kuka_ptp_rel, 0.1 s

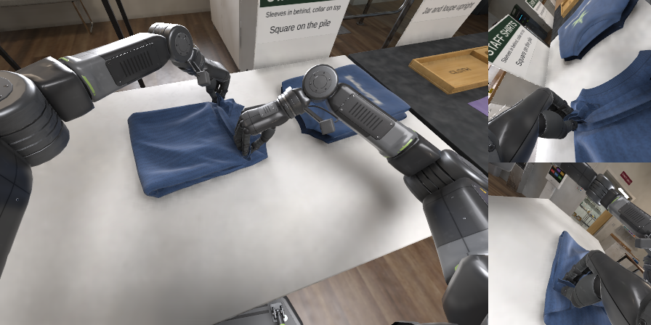R joints 67 41 -54 96 110 -71 -54, 474 -77 38, -4 30 -95, -11 95 30, 1, tips 14 34 124, 21 50 126, 5 51 127, -13 48 122, -28 49 110. L joints 102 8 -99 50 106 -48 -28, 688 -18 38, 12 7 -99, -46 89 0, 0, tips 16 -41 125, 22 -54 126, 4 -49 125, -13 -47 122, -28 -49 109. Torso joints 179. Base. Head -9 46. Camera 156 -13 449, 56 -10 -82, -15 -99 2

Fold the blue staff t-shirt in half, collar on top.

R: GRIP(0.5)
R: SET_thumb({thumb_x -2.0, thumb_y -11.0, thumb_z 9.0})
R: SET_index({index_x 1.4, index_y 10.6, index_z 6.2})
R: SET_middle({middle_x -0.4, middle_y 8.2, middle_z 3.5})
R: SET_ring({ring_x -0.5, ring_y 6.3, ring_z 0.5})
R: SET_little({little_x -1.1, little_y 6.0, little_z 1.0})
L: SET_thumb({thumb_x -1.6, thumb_y 12.8, thumb_z 10.1})
L: SET_index({index_x 0.1, index_y -9.4, index_z 6.0})
L: SET_middle({middle_x -0.7, middle_y -8.8, middle_z 3.2})
L: SET_ring({ring_x 0.0, ring_y -6.0, ring_z 1.0})
L: SET_little({little_x -1.0, little_y -4.8, little_z 1.0})
